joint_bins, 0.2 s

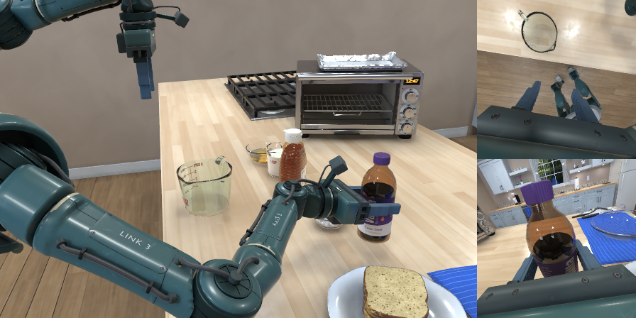R joints 30 59 -34 88 -14 -54 -97, 601 -558 119, 77 -62 -18, -63 -78 1, 66. L joints 124 -10 -93 56 -57 102 -161, 425 -107 341, 0 0 -100, -76 -65 0, 60. Torso joints 448. Camera -154 -740 527, 75 53 -39, 56 -83 -4

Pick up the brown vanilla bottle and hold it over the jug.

113 145 130 160 136 128 132 131 127 128 128 128 128 127 129 140 128
